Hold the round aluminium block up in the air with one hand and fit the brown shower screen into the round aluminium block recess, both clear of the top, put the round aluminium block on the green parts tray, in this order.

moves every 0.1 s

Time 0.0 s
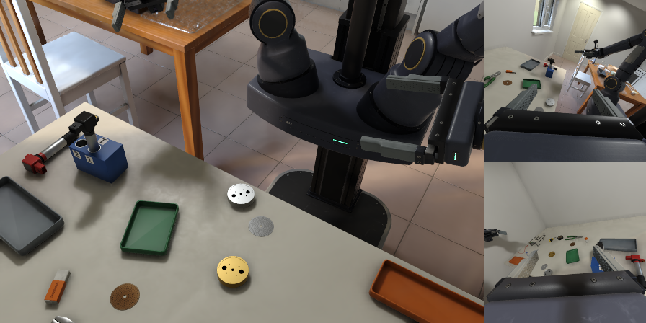C545 R450600450499520402404526506110e509537514 L551594370416522549543474586110e630550407

R501499501 L500499501
L496504504499498499500
L489512507498495497493
R500500501 L479521512496490496500
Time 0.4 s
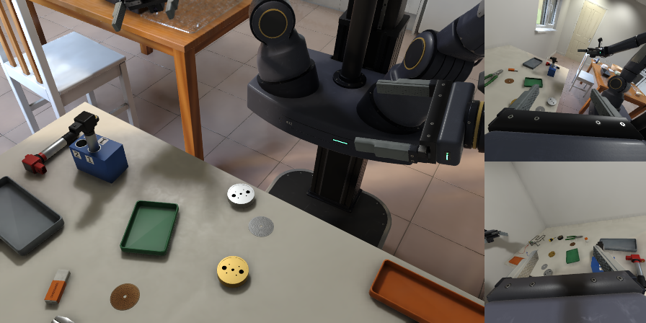C545 R451600450499520402404526506110e510537514 L547598371414525544538475589103e630549408

L471529516495487494494
L466534519494485493500
L465536519494484492494
L465536519494483492500
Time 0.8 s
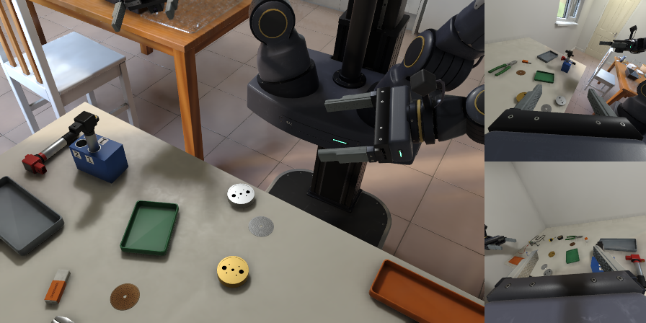C545 R450600450499520402404526506110e509537514 L535610377410535526519478596091e628546413

L465536519494483492493
L468535518494484492500
L472531516495486493500
L475528514495487494494
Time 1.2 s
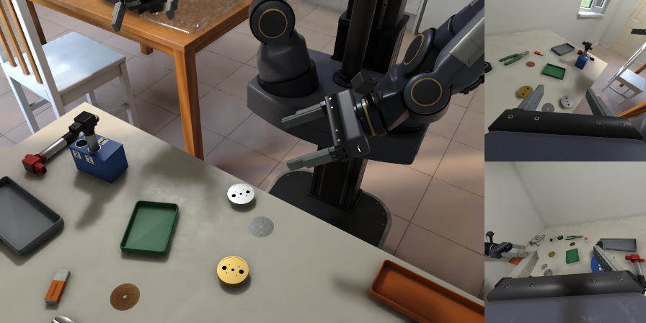C545 R450600450499520402404526506110e509537514 L520625385411546501494486599078e625546412

L480525512496490495500
L485521511497492496500
L488518509498494497500
L488518509498494497500e465493503
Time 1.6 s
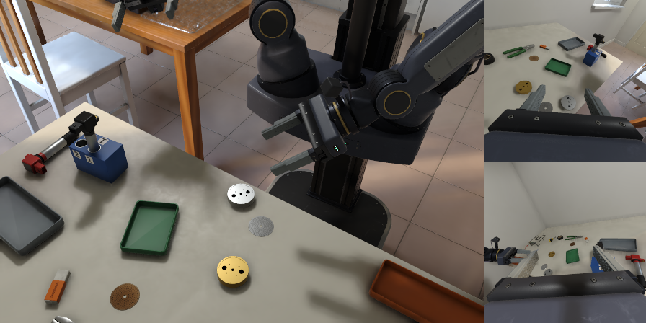C545 R450600450499520402404526506110e509537514 L514634389414551490483490598078e618548406

L486520508498493497500e455491509
L483526509497492496497
L482534510497491495500
L484536510497491496500e427502520
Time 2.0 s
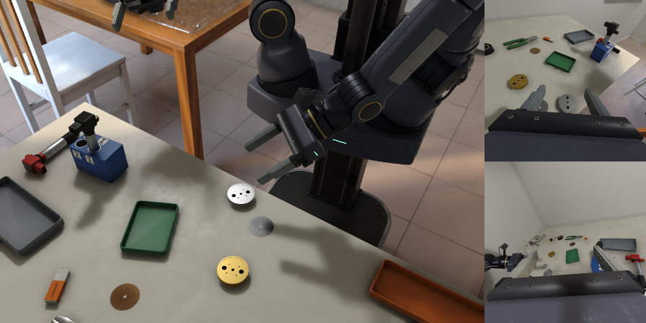C545 R450600450499520402404526506110e509537514 L506646392419555479471495596075e597546409

R501499501 L486536509497492496500e419504538
L488532508497493497500e419509555
L489527507497495498500e426515560
L492520505498496499500e445517552
